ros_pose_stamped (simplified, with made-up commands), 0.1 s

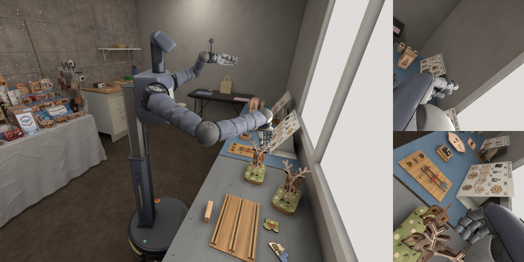R 637 -166 271, 17 -6 -98, 32 95 0, 44, tips 15 18 125, 21 79 125, 4 76 125, -13 75 122, -28 77 109. L 514 292 669, 96 -25 -14, -25 -97 0, 96, tips 15 12 123, 21 -106 124, 4 -106 125, -13 -107 122, -28 -104 102. Base. Camera 300 -1036 744, -2 90 -43, 100 4 3
right_pose: {position: {x: 0.6372, y: -0.1664, z: 0.2710}, orientation: {x: 0.164, y: 0.983, z: -0.015, w: 0.087}}
right_gripper: {position: 0.0445}
right_thumb: {thumb_x: 0.0149, thumb_y: 0.0178, thumb_z: 0.1245}
right_index: {index_x: 0.0208, index_y: 0.0790, index_z: 0.1253}
right_middle: {middle_x: 0.0040, middle_y: 0.0755, middle_z: 0.1253}
right_ring: {ring_x: -0.0128, ring_y: 0.0754, ring_z: 0.1218}
right_little: {little_x: -0.0278, little_y: 0.0771, little_z: 0.1087}
left_pose: {position: {x: 0.5140, y: 0.2920, z: 0.6688}, orientation: {x: 0.749, y: -0.093, z: 0.651, w: 0.084}}
left_gripper: {position: 0.0960}
left_thumb: {thumb_x: 0.0150, thumb_y: 0.0120, thumb_z: 0.1231}
left_index: {index_x: 0.0211, index_y: -0.1057, index_z: 0.1242}
left_middle: {middle_x: 0.0040, middle_y: -0.1062, middle_z: 0.1253}
left_ring: {ring_x: -0.0125, ring_y: -0.1069, ring_z: 0.1216}
left_little: {little_x: -0.0281, little_y: -0.1044, little_z: 0.1022}
base: {forward: 0.0000, left: 0.0000, turn_left: 0.000}

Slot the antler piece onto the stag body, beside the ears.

right_pose: {position: {x: 0.6370, y: -0.1673, z: 0.2919}, orientation: {x: 0.164, y: 0.983, z: -0.015, w: 0.087}}
right_gripper: {position: 0.0421}
right_thumb: {thumb_x: 0.0150, thumb_y: 0.0181, thumb_z: 0.1246}
right_index: {index_x: 0.0208, index_y: 0.0749, index_z: 0.1252}
right_middle: {middle_x: 0.0040, middle_y: 0.0753, middle_z: 0.1252}
right_ring: {ring_x: -0.0127, ring_y: 0.0755, ring_z: 0.1217}
right_little: {little_x: -0.0278, little_y: 0.0773, little_z: 0.1087}
left_pose: {position: {x: 0.5142, y: 0.2915, z: 0.6690}, orientation: {x: 0.749, y: -0.094, z: 0.651, w: 0.084}}
